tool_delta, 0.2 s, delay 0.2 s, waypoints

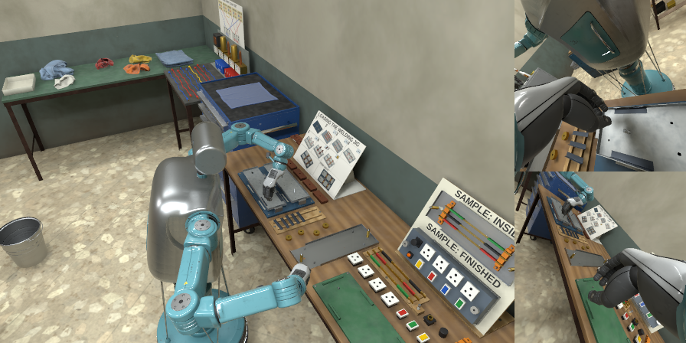R 102 1007 790, 12 97 23, 43 -26 87, 22, tips 15 29 124, 22 65 125, 4 65 125. L 20 1119 1394, -1 100 1, 52 0 85, 10, tips 15 -34 125, 21 -60 125, 4 -60 126. Base. Camera 1198, -2 57 82, 100 4 0

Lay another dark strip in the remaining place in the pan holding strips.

R500500500500501499501t500500500i500500500m500500500 L446503495501499405501t500500500i500500500m500500500 B500500500
